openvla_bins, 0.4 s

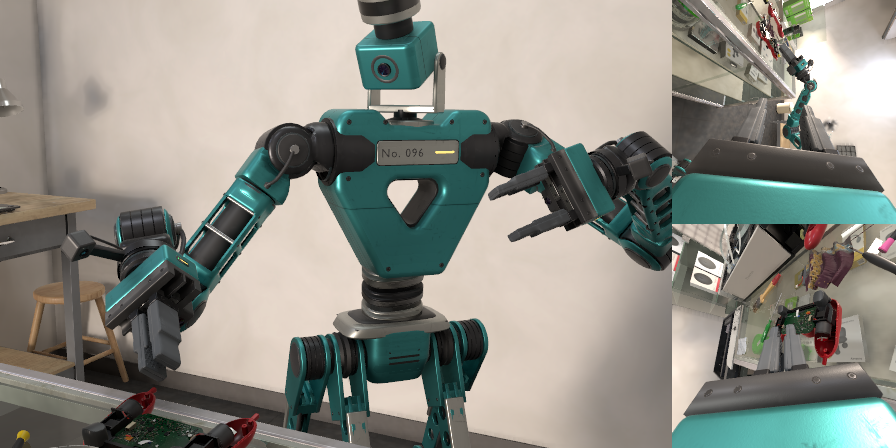R -173 133 698, 27 58 -77, -75 63 21, 9. L 218 -15 888, -90 33 -28, -39 -90 19, 47. Camera 331, 1 -99 -17

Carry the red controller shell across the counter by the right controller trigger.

133 130 130 130 140 106 26 123 131 124 139 124 133 127
